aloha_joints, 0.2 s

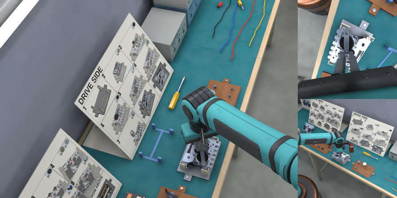R joints 16 -2 114 0 68 19, 593 -152 845, 0 0 -100, 57 82 0, 12. Camera 178 419 2014, 45 -42 -79, -77 -63 -10
[0.279, -0.032, 1.990, 0.001, 1.183, 0.329, 0.11]

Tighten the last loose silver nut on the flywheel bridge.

[0.280, -0.032, 1.990, 0.004, 1.181, 0.300, 0.11]
